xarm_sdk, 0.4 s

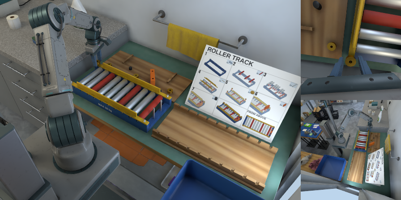R 540 323 79, 1 0 -100, -97 -24 -1, 40. Base. Camera -247 -539 912, 59 39 -70, 56 -83 1
arm.set_servo_cartesian([539.9, 322.8, 78.6, -179.7, -0.1, -76.2])
arm.set_gripper_position(310)
base.move(0.0, 0.0, 0.0)

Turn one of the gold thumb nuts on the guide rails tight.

arm.set_servo_cartesian([540.8, 322.3, 79.2, -179.7, -0.2, -20.6])
